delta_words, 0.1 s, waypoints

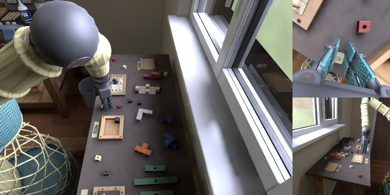R -198 755 652, 0 100 1, 40 1 -92, 19. Base. Camera 779, 1 73 68, 100 -1 0

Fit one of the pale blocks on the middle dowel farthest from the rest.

R up 15 away 2 tipaway 0 close 19 B500500500
